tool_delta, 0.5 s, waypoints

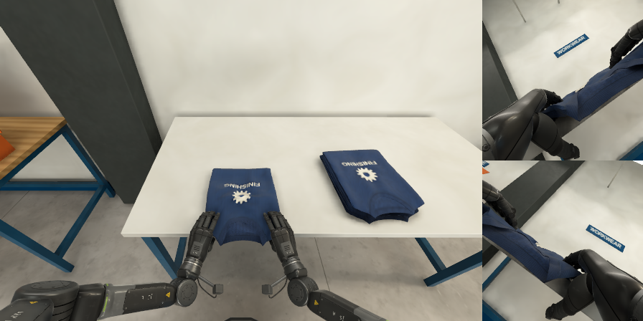R 104 691 368, -24 54 81, -16 -84 52, 88, tips 15 -5 124, 21 99 126, 4 98 125, -12 99 122, -28 99 105. L -100 691 368, 22 54 81, -14 84 -52, 88, tips 15 5 124, 21 -98 125, 4 -98 125, -13 -99 122, -28 -99 105. Base. Head 0 43. Camera 678, 0 68 73, 100 0 0

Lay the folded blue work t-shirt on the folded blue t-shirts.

R501495505499500500499t500500500i500500500m500500500r500499500l500500500 L500507504499500501499t500500500i500500499m500500500r500500500l500500500 B500500500
